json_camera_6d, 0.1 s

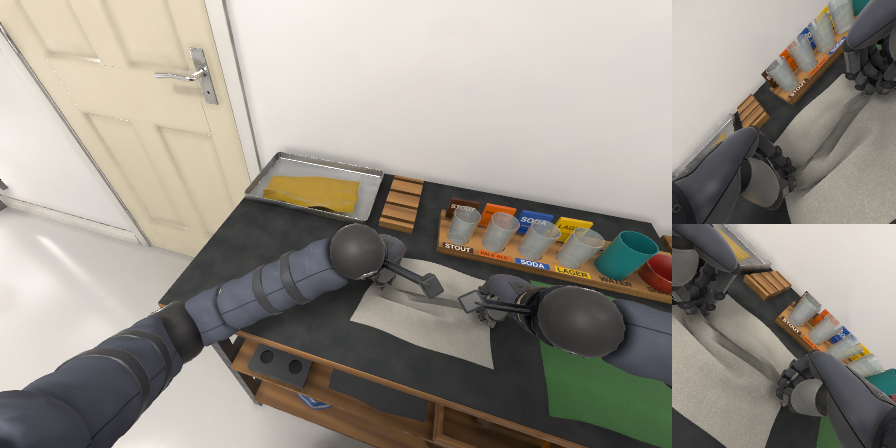R 267 169 534, 0 71 70, 20 -69 70, 0, tips 17 52 122, 21 66 125, 3 54 125, -13 56 121, -27 58 109. L 99 110 593, 1 68 73, -53 63 -57, 0, tips 16 -32 123, 22 -46 124, 8 -46 125, -13 -47 122, -28 -49 110. Base. Head 7 46. Camera 521, 0 -70 -72
{"right": {"position": [0.267, 0.169, 0.534], "rotation": [-0.979, -0.146, 0.141, 0.203, -0.688, 0.697], "gripper": 0.000, "thumb": [0.017, 0.052, 0.122], "index": [0.021, 0.066, 0.125], "middle": [0.003, 0.054, 0.125], "ring": [-0.013, 0.056, 0.121], "little": [-0.027, 0.058, 0.109]}, "left": {"position": [0.099, 0.110, 0.593], "rotation": [0.849, 0.378, -0.369, -0.528, 0.626, -0.574], "gripper": 0.000, "thumb": [0.016, -0.032, 0.123], "index": [0.022, -0.046, 0.124], "middle": [0.008, -0.046, 0.125], "ring": [-0.013, -0.047, 0.122], "little": [-0.028, -0.049, 0.110]}, "base": [0.000, 0.000, 0.000], "head": [0.121, 0.799]}

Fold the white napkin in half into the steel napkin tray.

{"right": {"position": [0.267, 0.163, 0.528], "rotation": [-0.979, -0.146, 0.142, 0.203, -0.688, 0.697], "gripper": 0.000, "thumb": [0.018, 0.075, 0.109], "index": [0.021, 0.051, 0.120], "middle": [0.004, 0.048, 0.121], "ring": [-0.013, 0.056, 0.121], "little": [-0.027, 0.058, 0.109]}, "left": {"position": [0.099, 0.103, 0.587], "rotation": [0.849, 0.378, -0.369, -0.528, 0.627, -0.573], "gripper": 0.000, "thumb": [0.019, -0.059, 0.112], "index": [0.018, -0.031, 0.117], "middle": [0.005, -0.039, 0.121], "ring": [-0.013, -0.048, 0.122], "little": [-0.028, -0.049, 0.110]}, "base": [0.000, 0.000, 0.000], "head": [0.121, 0.799]}
